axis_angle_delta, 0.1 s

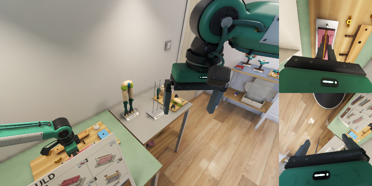R 400 -139 1247, 0 0 -100, 0 100 0, 110. L 525 326 827, 0 -1 -100, 79 62 0, 15. Base. Camera 143 -1 1477, 82 -2 -57, -3 -100 0

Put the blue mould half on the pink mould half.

right position: 0.0 0.0 0.0
left position: 2.6 -2.0 2.9; rotation: 0.03 0.00 -1.00 15.0; gripper: 5.5
base: 0.0 0.0 0.0
